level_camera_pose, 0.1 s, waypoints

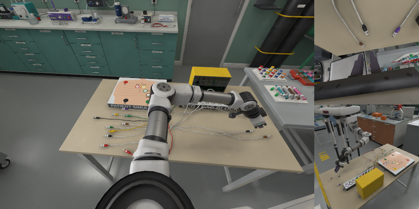R 526 553 371, 68 73 -2, 2 1 100, 17. Base. Camera 1467, 0 74 68, 100 0 0
R632638343568573498502501600017 B500500500

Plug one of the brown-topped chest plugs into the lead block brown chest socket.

R633642339575566504493501600017
